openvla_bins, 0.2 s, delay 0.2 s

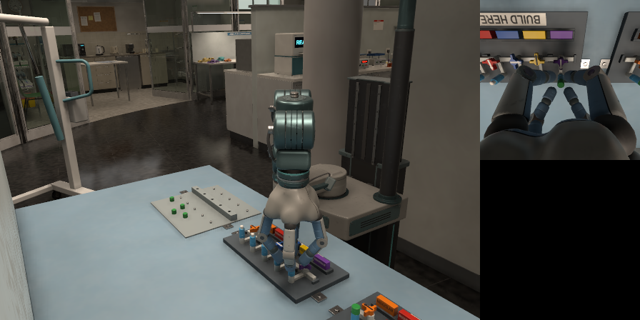R 103 193 765, 3 95 32, -22 32 -92, 29, tips 0 -24 157, 24 0 157, 0 24 157, -23 0 157. Base. Camera 502, -3 -95 -32

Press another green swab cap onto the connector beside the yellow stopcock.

126 117 127 128 128 128 45 128 128 128 128 128 128 128 128 128 128 128 128 128 128 128
